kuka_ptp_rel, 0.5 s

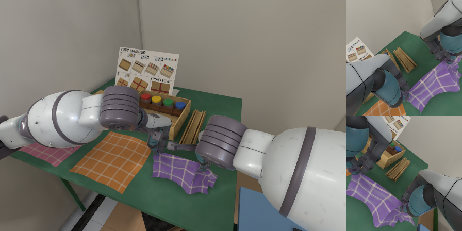R joints 141 59 -110 128 -122 67 -106, 671 -191 920, 0 0 -100, 100 6 0, 0, tips 19 49 154, 29 63 155, 6 63 154. L joints 104 30 -66 120 47 -96 64, 680 -36 937, -1 0 -100, -98 22 1, 0, tips 21 -41 152, 29 -59 154, 6 -55 151. Torso joints 339. Base. Camera 312 -190 1376, 77 22 -60, 29 -96 1

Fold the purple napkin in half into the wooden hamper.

R: PTP_REL {A1 2.53, A2 0.30, A3 2.69, A4 -0.38, A5 4.86, A6 2.24, A7 -2.64}
L: PTP_REL {A1 1.70, A2 -0.63, A3 1.72, A4 -0.30, A5 2.14, A6 -1.87, A7 -0.46}
